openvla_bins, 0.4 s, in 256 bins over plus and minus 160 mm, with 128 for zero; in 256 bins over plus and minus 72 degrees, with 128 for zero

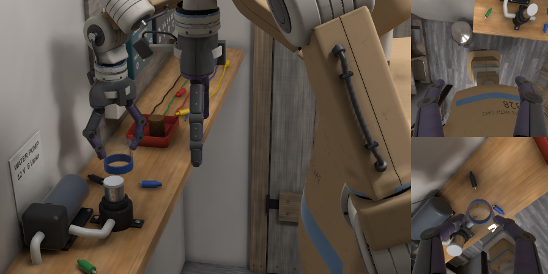R -172 21 1330, 1 90 44, 83 -26 50, 50, tips 0 -33 146, 0 34 146. L -8 -8 969, 2 90 44, 6 -44 90, 126, tips 0 75 146, 0 -74 147. Base. Camera 707, -1 -90 -44

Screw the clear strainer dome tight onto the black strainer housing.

128 87 92 127 56 93 73 128 128 128 128 128 128 128 128 128 128 128 128 255 128 128 128 128 128 128 128 128 128
